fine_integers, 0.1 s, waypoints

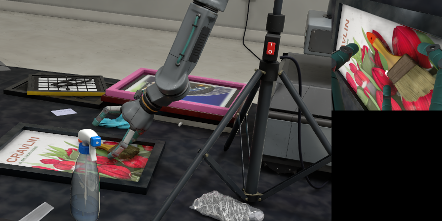R 660 279 47, 64 -5 -76, -76 6 -64, 115, tips 0 -63 147, 58 34 146, -57 34 146. Camera 208 1653 626, 21 -93 -32, -97 -24 8
66023,27917,4731,-17465,18992,-6926,11492,0,-6298,14692,5758,3395,14578,-5742,3365,14625

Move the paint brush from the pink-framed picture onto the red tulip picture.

66160,27463,6722,-17464,19003,-7009,10982,0,-6157,14641,5358,3129,14648,-5348,3132,14623
